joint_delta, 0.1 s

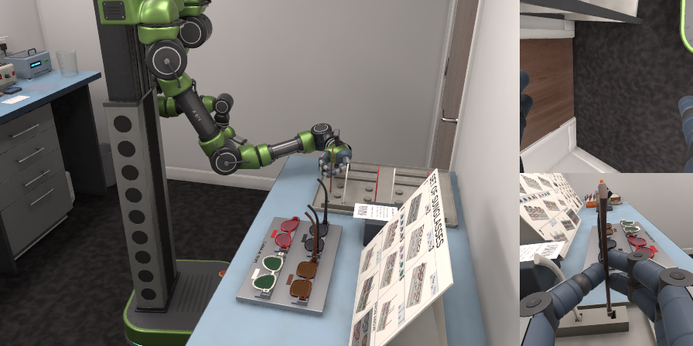R joints -16 19 83 95 80 -10, 578 -314 1012, -23 -97 -7, -97 23 0, 0, tips 0 -8 145, 12 8 146, -12 8 147. L joints -3 -47 142 0 -103 -12, 234 193 821, 51 -16 -84, -82 20 -53, 126, tips 0 75 145, 12 -74 147, -12 -74 147. Torso joints 595. Base. Camera 461 -1624 1652, -7 89 -44, 100 7 -2

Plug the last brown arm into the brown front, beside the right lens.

R464507525482445514500t500508496i500492496m500492497 B500500500
